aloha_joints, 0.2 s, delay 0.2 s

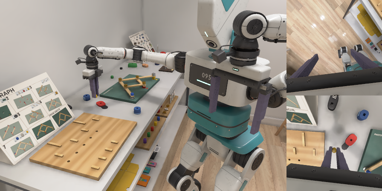R joints 84 76 -71 78 -95 102 60, 441 -552 897, 1 -1 -100, -85 -53 0, 16. L joints -9 138 37 105 -38 94 -143, 349 268 1107, 0 0 -100, 0 -100 0, 128. Torso joints 271. Base. Camera 867 576 1442, -51 -75 -43, -82 57 -2
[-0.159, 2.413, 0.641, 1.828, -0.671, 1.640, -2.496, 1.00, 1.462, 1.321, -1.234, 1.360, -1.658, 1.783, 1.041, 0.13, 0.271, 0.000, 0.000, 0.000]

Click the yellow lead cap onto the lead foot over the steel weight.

[-0.158, 2.413, 0.641, 1.829, -0.672, 1.639, -2.495, 1.00, 1.382, 1.697, -1.224, 1.629, -1.539, 1.730, 0.956, 0.00, 0.271, 0.000, 0.000, 0.000]
